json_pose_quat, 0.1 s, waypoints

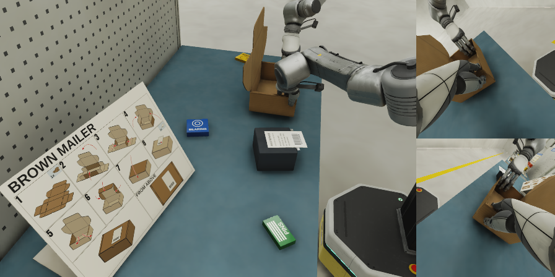R 570 -151 905, -1 -3 -100, -4 100 -3, 4, tips 24 79 122, 29 99 132, 6 99 141, -17 98 135. L 551 170 915, 0 2 -100, -4 100 2, 6, tips 26 -87 116, 30 -108 132, 6 -111 141, -19 -111 133. Base. Camera 556 1108 1540, 22 -74 -63, -96 -28 0
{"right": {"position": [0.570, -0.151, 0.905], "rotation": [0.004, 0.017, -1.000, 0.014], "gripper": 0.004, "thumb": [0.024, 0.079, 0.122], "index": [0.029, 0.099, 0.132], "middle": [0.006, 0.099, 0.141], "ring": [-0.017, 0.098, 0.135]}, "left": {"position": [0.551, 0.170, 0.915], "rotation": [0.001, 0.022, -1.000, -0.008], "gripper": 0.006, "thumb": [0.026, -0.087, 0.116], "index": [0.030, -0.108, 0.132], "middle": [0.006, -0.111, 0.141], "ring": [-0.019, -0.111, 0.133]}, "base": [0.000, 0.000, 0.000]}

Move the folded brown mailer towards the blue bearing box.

{"right": {"position": [0.572, -0.153, 0.883], "rotation": [0.000, 0.015, -1.000, 0.018], "gripper": 0.001, "thumb": [0.026, 0.088, 0.116], "index": [0.030, 0.096, 0.133], "middle": [0.006, 0.102, 0.141], "ring": [-0.018, 0.101, 0.134]}, "left": {"position": [0.552, 0.173, 0.896], "rotation": [-0.002, 0.028, -1.000, -0.009], "gripper": 0.000, "thumb": [0.027, -0.091, 0.113], "index": [0.030, -0.105, 0.133], "middle": [0.006, -0.118, 0.140], "ring": [-0.018, -0.107, 0.134]}}
